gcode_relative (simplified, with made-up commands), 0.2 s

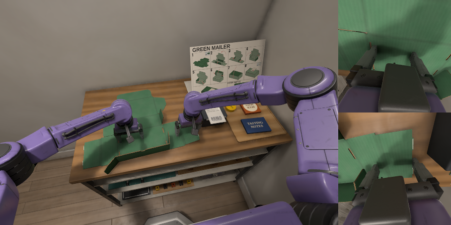R 504 -188 806, 1 4 -100, 5 -100 -4, 94. L 530 83 795, 1 0 -100, -1 -100 0, 94. Base. Head -12 52. Camera 120 -17 1476, 60 -13 -79, -21 -98 0

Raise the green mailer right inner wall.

T1 G91 G1 X-0.4 Y3.4 Z10.4 A1.4 B-0.1 C-0.1 S94.0
T2 G91 G1 X0.0 Y0.0 Z0.0 A0.0 B0.0 C0.0 S94.0
